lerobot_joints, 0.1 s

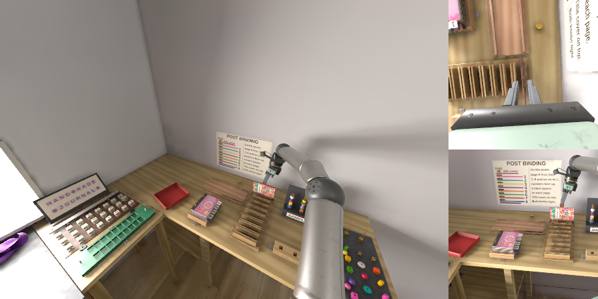R joints 40 60 45 53 -23 71 -64, 714 -203 159, 17 24 -96, 81 -58 0, 18. Torso joints 474. Base. Camera 23 139 736, 88 -11 -46, -12 -99 0
{"j1.pos": 40.0, "j2.pos": 60.2, "j3.pos": 44.7, "j4.pos": 52.6, "j5.pos": -22.7, "j6.pos": 71.0, "j7.pos": -63.8, "grip.pos": 17, "t1.pos": 474.5, "forward.pos": 0.0, "left.pos": 0.0, "turn_left.pos": 0.0}

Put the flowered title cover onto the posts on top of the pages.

{"j1.pos": 40.4, "j2.pos": 61.3, "j3.pos": 44.8, "j4.pos": 54.1, "j5.pos": -23.5, "j6.pos": 68.8, "j7.pos": -63.5, "grip.pos": 17, "t1.pos": 474.3, "forward.pos": -0.1, "left.pos": 0.1, "turn_left.pos": 0.0}
